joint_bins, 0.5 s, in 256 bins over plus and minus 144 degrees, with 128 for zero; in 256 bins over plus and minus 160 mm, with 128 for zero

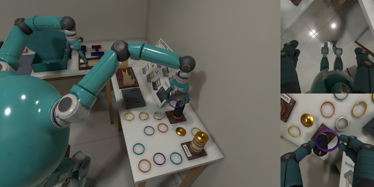R joints 145 36 106 81 61 87 13, 441 -575 157, -1 1 -100, 11 99 1, 54, tips 0 -37 146, 12 35 146, -12 34 147. L joints 135 60 -71 107 -66 99 -9, 439 80 190, 0 0 -100, 0 -100 0, 126, tips 0 75 145, 12 -74 147, -12 -74 147. Torso joints 342. Base. Camera -178 -639 758, 67 29 -69, 45 -89 6

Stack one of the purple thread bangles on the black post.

125 134 130 114 128 131 130 102 128 128 128 128 128 128 128 128 128 128 128 128 128 128 128 128 255 128 128 128 128 128 128 128 128 128 128 128 128 128
